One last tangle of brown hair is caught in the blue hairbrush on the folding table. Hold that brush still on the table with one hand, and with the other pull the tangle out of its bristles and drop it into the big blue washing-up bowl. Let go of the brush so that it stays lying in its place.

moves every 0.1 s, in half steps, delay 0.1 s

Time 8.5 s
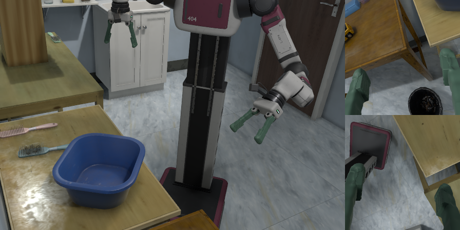C529 R457609587500600500404500527100e419548632 L564637478437559451453522586100e624617558

hold
R500504500 L500504500
R500512500e500512500 L500512500e500512500
R500524500e500520500 L500524500e501526499
R500536500e500534500 L500534500e501536499
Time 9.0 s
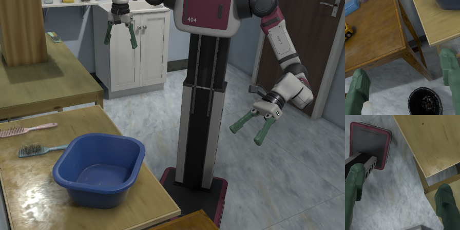C529 R457613587500600500404500527100e419551632 L564641478437559451453521586100e624620558

R501544499e497556500 L500544500e499542501
R501552499e493582498 L500554500e496546504
R500548500e496564499 L500548500e497544503
R499544501e499550499 L500542500e500542500
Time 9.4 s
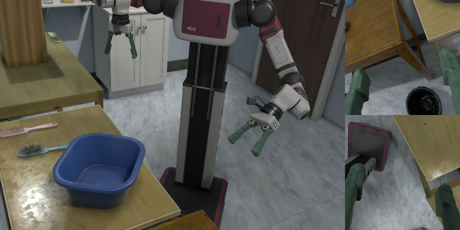C529 R457623587500600500404500527100e418565632 L564651478437559451453521586100e623630558

R500542500e500544500 L500542500e500542500
R501540499e500538500 L500542500e500542500
R500540500e501534501 L500540500e500542500
R500540500e501536501 L500540500e500540500
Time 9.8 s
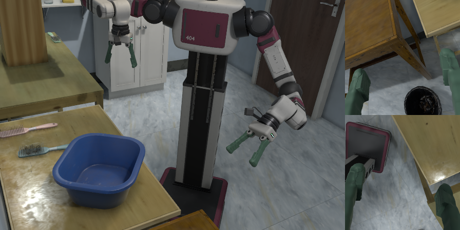C529 R457633587500600500404500527100e419575632 L564661478437559451453521586100e623640558

R500540500e500538500 L500540500e500540500
R500542500e500544500 L500540500e500540500
R500542500e500544500 L500540500e500540500
R500542500e500546500 L500542500e500542500
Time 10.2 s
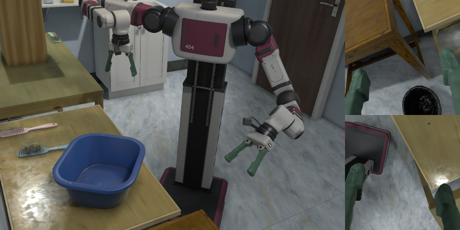C529 R457642587500600500404500527100e418584632 L564670478437559451453522586100e623649558

R500542500e500542500 L500542500e500542500
R501538499e501530501 L500540500e501540499
R500530500e507508502 L500530500e503538497
R501520501e506500500 L500518500e504526496
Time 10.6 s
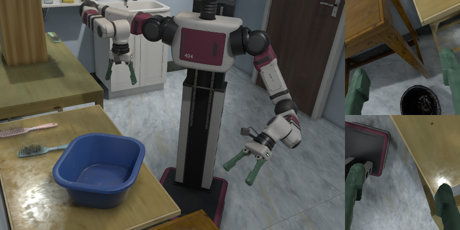C529 R457650587500600500404500527100e419590632 L564679478437559451453522586100e623658558

L501508501
hold
hold
hold
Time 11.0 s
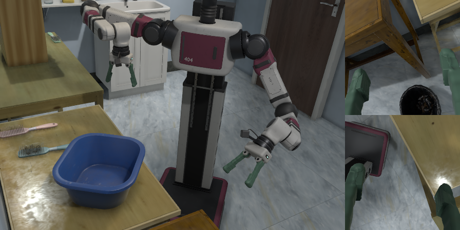C529 R457651587500600500404500527100e419590632 L564679478437559451453522586100e624659558

hold
R502518482492504494460
R503534460483508491460
R505546445475512488460
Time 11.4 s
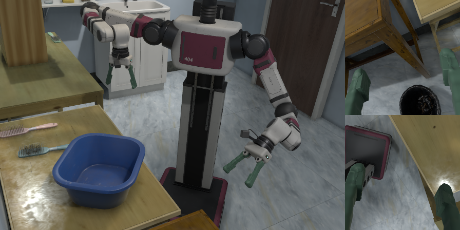C529 R458655583504600494405505529098e418598632 L564679478436559451453521586100e624659558

R508556434470514487460
R512560429468516487460
R516558428468516487460
R516556428469516488460
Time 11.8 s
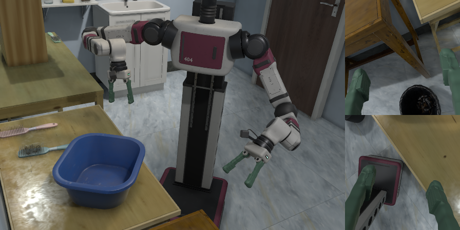C529 R460668568512595471410523537065e421624633 L564679478437559451453521586100e624659558

R518554427468518490460
R518552427468520490460
R519552425469522491460
R519550428469522494462
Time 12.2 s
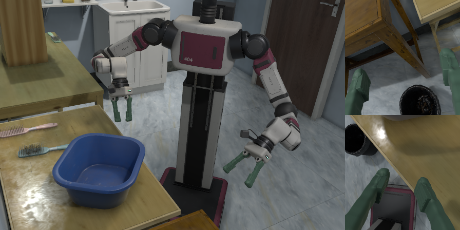C529 R464680551513584448419540543029e435650633 L564679478437560451453522586100e624659558

R521548430469522497500
R522548431470524498500
R525544434473524498500
R525536448477520500500
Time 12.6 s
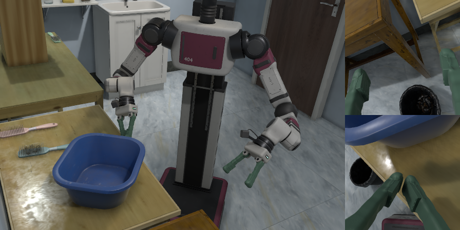C529 R469691536505570429428551546000e459669632 L564679478437560451453522586100e624659558

R520526463482516501500
R512512480
R503504494
hold
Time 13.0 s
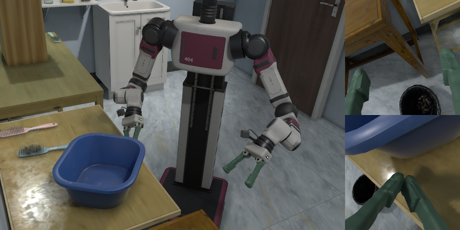C529 R472694531499564424431555547000e471673631 L564680478437559451453522586100e624659558

hold
R493502487
R486506472
R485508467
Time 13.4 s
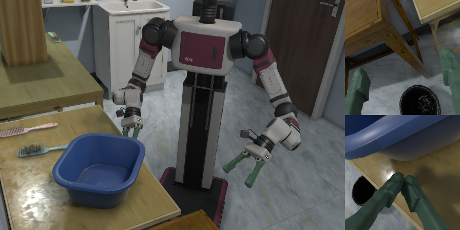C529 R471695528499564424431555547000e469673628 L564679478436559451453522586100e624659558

R485506467
R486502472
R488500476
R486500474
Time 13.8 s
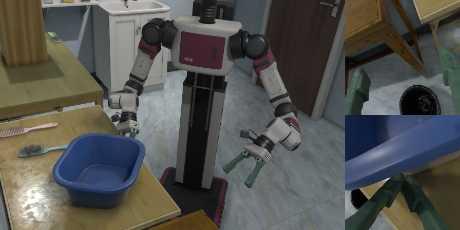C529 R468696521499565424431555547000e466673622 L564680478437559451453522586100e624659558

R485500470
R479500462
R477500456
R475500452
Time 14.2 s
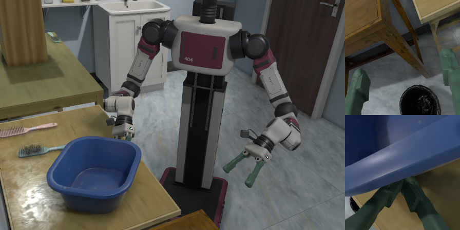C529 R463696513499564424431555547000e463671614 L564679478437559451453522586100e624659558

R475500452
R475500452
R477498453
R478500457
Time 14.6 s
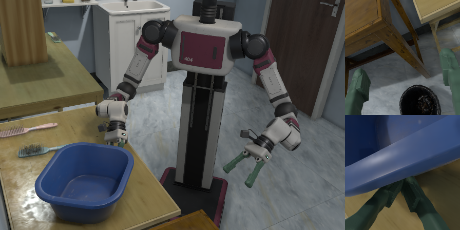C529 R458696503499565424431555547000e459668604 L564680478437559451453522586100e624659558

R481500463
R488500479
hold
hold
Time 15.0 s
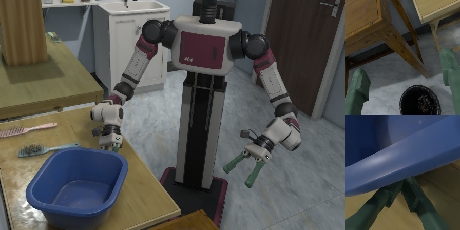C529 R455696497499564424431555547000e458666599 L564680478437559451453522586100e624659558

R500500500
R500500500
R500500506
R500496525503502497500
R495490549509502494500
R472480563520500492500
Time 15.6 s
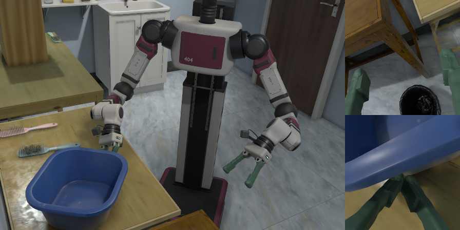C529 R455695501499566425432555549000e456666603 L564680478437559451453521586100e624659558

R448472564530500488500
R437472556534502486500 L499500499
R439478549536504488540
R441480549536506488540
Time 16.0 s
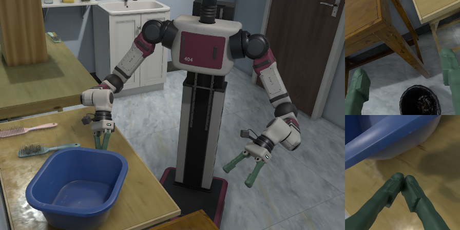C529 R444690515505580441437549561000e441656605 L564680478436559451453522586100e624659558

R444484549534508489540
R444488546534510489540
R444490546534512489540
R446494545533512491540
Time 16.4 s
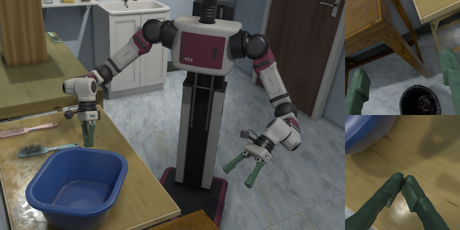C529 R432686525509592463446536576006e433647603 L564680478436559451453522586100e624659558

R447498543533512491540
R449502545533514491500
R451504547533514491500
R454506547533512491500
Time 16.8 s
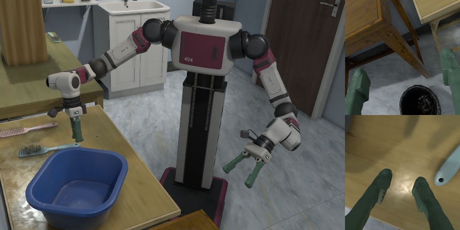C529 R420686535515598485456520588041e429640599 L564680478437559451453522586100e624659558

R458506546531510492500
R470504541527508493500
R478504532520506495500
R488502517510504499500
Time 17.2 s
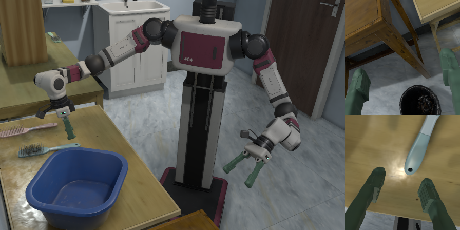C529 R412688545521598505463503593050e428635594 L564680478437559451453522586100e624659558

R497500506
hold
R500500500
R500504500500500500494
